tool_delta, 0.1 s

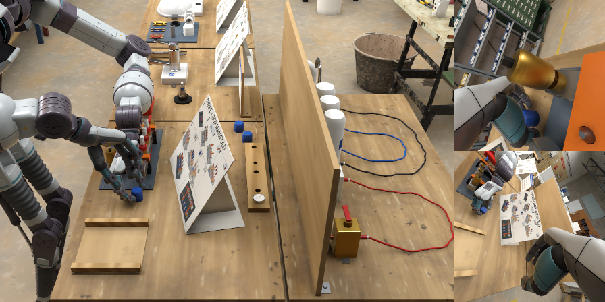R -259 849 1127, 38 88 -29, 56 3 83, 36, tips 21 30 153, 30 86 155, 5 87 155. L -303 1158 1458, 43 87 -24, 49 0 87, 52, tips 22 -22 153, 30 -94 155, 6 -95 155. Base. Camera 1185, 0 56 83, 100 -1 0

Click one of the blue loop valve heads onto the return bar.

R500500500500500500499t500500500m500499500 L500500500500500500490t500494500i500505500m500505500 B500500500
